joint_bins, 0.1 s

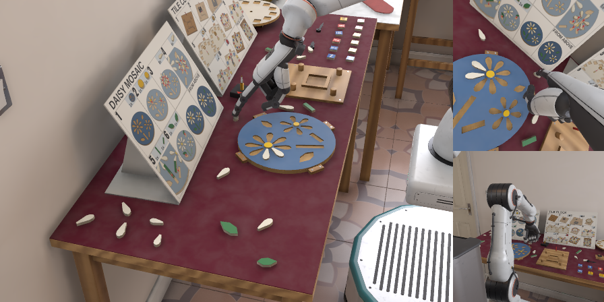R joints -7 4 109 -16 59 -17, 543 85 39, -36 -5 -93, 92 13 -36, 0, tips 47 111 134, 38 203 138, 8 57 91, -14 53 85, -31 52 81. Torso joints 321. Base. Camera 241 1462 969, 26 -75 -61, -95 -31 -3

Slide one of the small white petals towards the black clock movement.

128 128 129 128 127 128 0 128 128 128 128 128 128 128 128 128 128 128 128 128 128 128 128 128 128 128
